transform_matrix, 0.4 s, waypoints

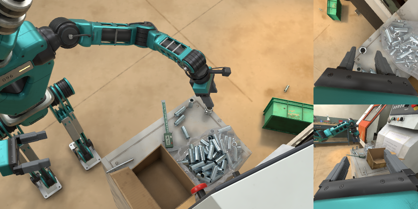R 358 -35 272, 36 93 -7, 90 -33 28, 94. L 478 547 126, 35 25 -91, 59 -81 1, 52. Camera 832 -23 1245, -35 31 -88, 61 79 3
right matrix: -0.234 0.904 0.358 0.358 0.162 -0.326 0.931 -0.035 0.959 0.276 -0.070 0.272; gripper: 0.094
left matrix: 0.729 0.591 0.345 0.478 0.537 -0.806 0.247 0.547 0.424 0.006 -0.905 0.126; gripper: 0.052

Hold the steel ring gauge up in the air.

right matrix: -0.233 0.904 0.357 0.358 0.161 -0.326 0.932 -0.035 0.959 0.275 -0.070 0.272
left matrix: 0.727 0.605 0.324 0.488 0.553 -0.796 0.247 0.557 0.408 -0.001 -0.913 0.097
